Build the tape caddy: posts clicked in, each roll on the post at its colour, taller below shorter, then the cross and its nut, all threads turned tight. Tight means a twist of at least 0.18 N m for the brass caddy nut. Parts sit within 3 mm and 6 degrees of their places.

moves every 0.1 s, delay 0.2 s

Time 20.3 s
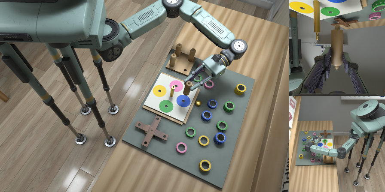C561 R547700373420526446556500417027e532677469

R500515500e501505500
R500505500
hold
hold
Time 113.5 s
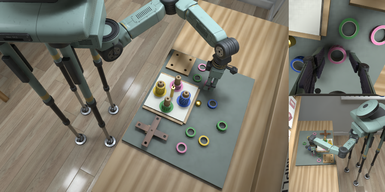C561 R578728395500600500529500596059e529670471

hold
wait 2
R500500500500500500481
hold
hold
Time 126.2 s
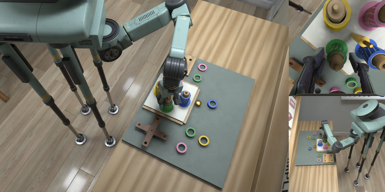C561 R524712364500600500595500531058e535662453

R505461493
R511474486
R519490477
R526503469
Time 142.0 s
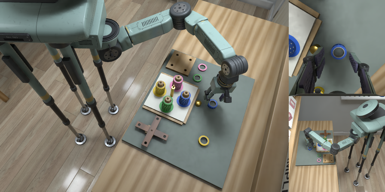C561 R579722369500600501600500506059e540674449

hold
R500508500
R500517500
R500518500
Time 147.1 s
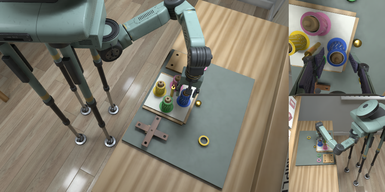C561 R545710371500600500596500471058e534667459

R500469500
R500465499
R503473492
R507488482
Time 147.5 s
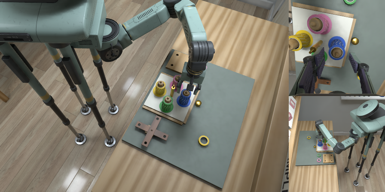C561 R545699371500600500596500471058e533662458

R512503469
R516512459
R517519455
R517525455
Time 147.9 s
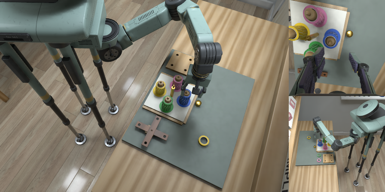C561 R549697359499600500596501471058e536660445

R517530456
R517531456
R517531456
R517531456
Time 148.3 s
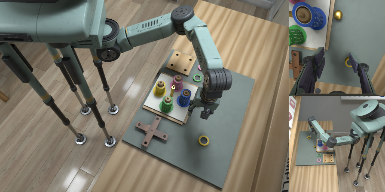C561 R557710339499600501596501471058e541665428

R514529463
R510526473
R506519484
R503509494
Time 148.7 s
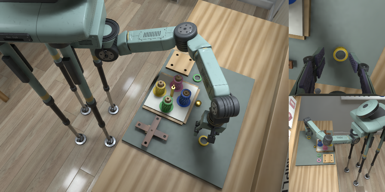C561 R562720325499600501596501471058e542671412

hold
hold
R500509499
R500517498
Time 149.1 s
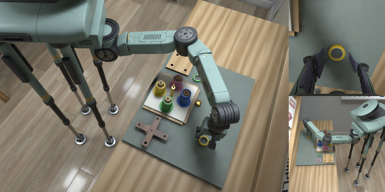C561 R563723324500600500596500471058e542672411

R500518499
R500512500
R500506500
R500502500
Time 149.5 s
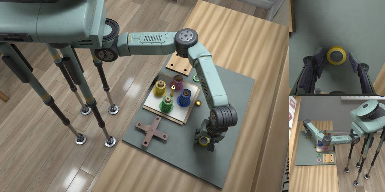C561 R563729323500600500596500471058e543675411

hold
hold
R500500500500500500482
hold
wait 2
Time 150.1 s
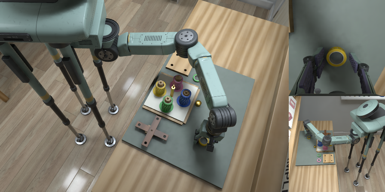C561 R563729323500600500596500471056e543675411

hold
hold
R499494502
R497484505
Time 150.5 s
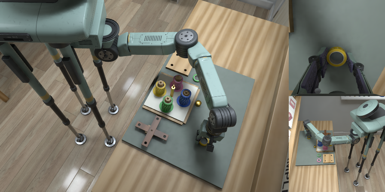C561 R563729323500600500596500471044e543675411

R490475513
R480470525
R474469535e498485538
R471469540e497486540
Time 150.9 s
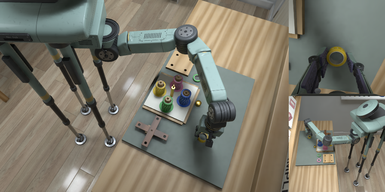C561 R557719331501600500596499471044e542670417

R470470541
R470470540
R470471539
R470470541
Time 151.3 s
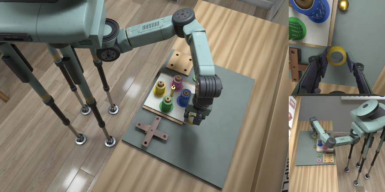C561 R546708345501600499596499471044e540664434

R469474542
R468480543
R467487544
R466493545
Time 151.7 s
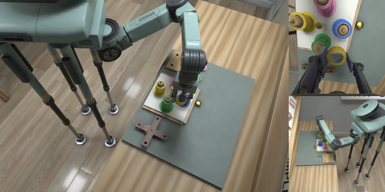C561 R533697363501600499596499471044e534659451

R467500543
R471506539
R479514528
R489522514
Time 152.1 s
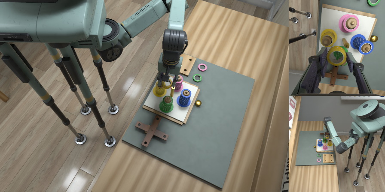C561 R520697381501600500596499471044e528660468

R496521505
R499511501
hold
hold
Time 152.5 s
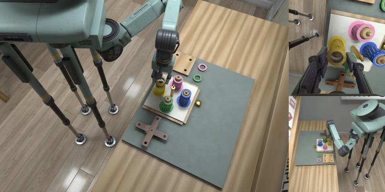C561 R517704385500600500596500471044e527665472

hold
R501505500
R502510500
R501512500
R500511500
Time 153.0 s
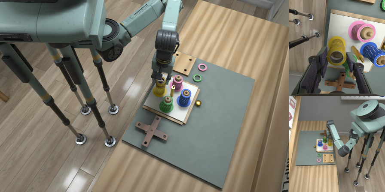C561 R517706385500600500596500471044e527666472

R500507500
hold
hold
R500500500500500500515
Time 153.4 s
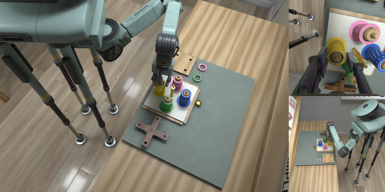C561 R517709385500600500596500471044e527667473

hold
hold
hold
hold
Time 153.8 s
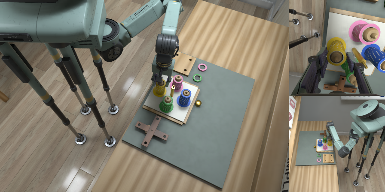C561 R517709385500600500596500471051e527667473

hold
R500498500
R500486500
R501474501500501500500
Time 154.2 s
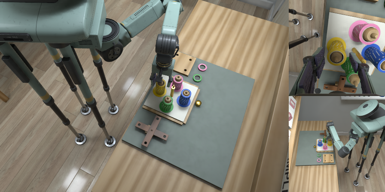C561 R517709385500600500596500471059e527667473

R505470502500504500500
R510475504500508500500
R517486507500513500500e495497505
R522496510500517500500e493499509
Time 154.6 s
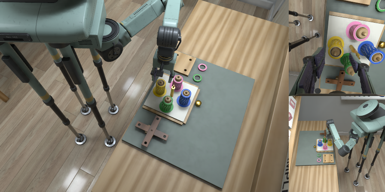C561 R519697386500600500594500466059e527664472

R525500511500519500500e491498511
R526502511500520500500e493501510
R525503511500519499500e492498509
R524503510500519499500e494499508
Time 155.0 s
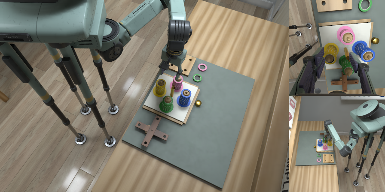C561 R529697390499600500581501442059e523664476

R525504511500519499500e492496508
R525506511500519500500e495501506
R524509511500519500500e498506505
R525514511500520499500e497505506
